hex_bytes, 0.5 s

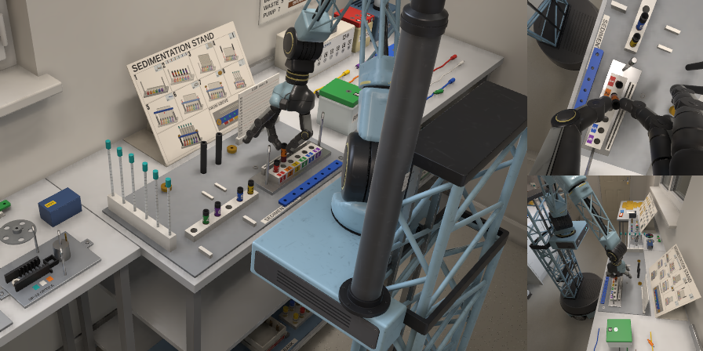R 120 1055 1533, -10 97 -23, -92 0 39, 9, tips 0 -17 175, 30 99 175, 0 16 177, -30 99 175. Camera 1952, 4 60 80, 100 -6 0

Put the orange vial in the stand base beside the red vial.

7F37FE80D800800800FFF800800800800800800800800800800800800
